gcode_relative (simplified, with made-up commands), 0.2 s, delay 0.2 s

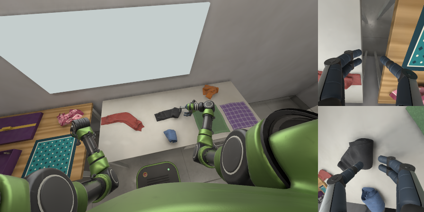R 528 -308 864, 22 36 -91, -48 -77 -42, 34, tips 0 -26 145, 12 25 146, -12 25 146. L 439 455 883, 0 0 -100, 3 100 0, 42, tips 0 30 145, 12 -29 147, -12 -29 147. Base. Head -11 57. Camera 102 -13 1701, 53 -10 -84, -19 -98 0

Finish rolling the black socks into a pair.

T1 G91 G1 X1.9 Y3.8 Z-10.4 A2.5 B-1.7 C-0.2 S33.8
T2 G91 G1 X0.0 Y0.0 Z0.0 A0.0 B0.0 C0.0 S42.3
